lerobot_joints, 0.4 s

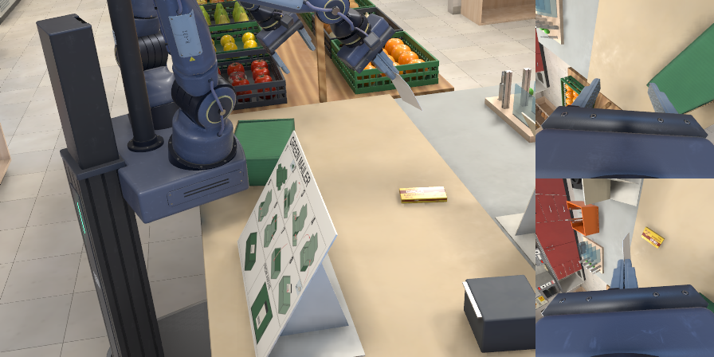R joints -10 -14 -32 117 -18 30 76, 408 -404 364, 63 -6 -77, -77 7 -63, 0. L joints -68 27 -34 117 -35 30 -31, 426 14 289, 50 -3 -87, -86 5 -50, 82. Torso joints 573. Base. Camera -444 -1494 859, 39 79 -47, 87 -48 -9
{"right_j1.pos": -9.9, "right_j2.pos": -13.6, "right_j3.pos": -31.6, "right_j4.pos": 117.1, "right_j5.pos": -18.1, "right_j6.pos": 30.4, "right_j7.pos": 75.8, "right_grip.pos": 0, "left_j1.pos": -68.3, "left_j2.pos": 27.2, "left_j3.pos": -34.0, "left_j4.pos": 117.1, "left_j5.pos": -34.9, "left_j6.pos": 30.4, "left_j7.pos": -30.6, "left_grip.pos": 75, "t1.pos": 572.7, "forward.pos": 0.0, "left.pos": 0.0, "turn_left.pos": 0.0}

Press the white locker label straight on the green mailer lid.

{"right_j1.pos": -8.8, "right_j2.pos": -14.1, "right_j3.pos": -25.7, "right_j4.pos": 118.1, "right_j5.pos": -21.1, "right_j6.pos": 31.1, "right_j7.pos": 81.2, "right_grip.pos": 0, "left_j1.pos": -68.3, "left_j2.pos": 27.1, "left_j3.pos": -34.0, "left_j4.pos": 117.1, "left_j5.pos": -34.9, "left_j6.pos": 30.3, "left_j7.pos": -30.6, "left_grip.pos": 75, "t1.pos": 572.7, "forward.pos": 0.0, "left.pos": 0.0, "turn_left.pos": 0.0}
